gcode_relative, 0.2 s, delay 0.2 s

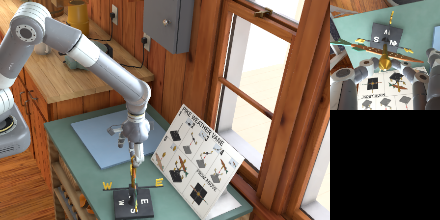R 475 -310 992, 0 -1 -100, 22 98 -1, 23, tips 0 -24 175, 30 97 176, 0 22 177, -30 95 177. Base. Camera -104 -1378 1979, 46 71 -54, 86 -51 7

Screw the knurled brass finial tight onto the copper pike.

G91 G1 X0.0 Y0.0 Z0.0 A0.0 B0.0 C0.0 S8.2
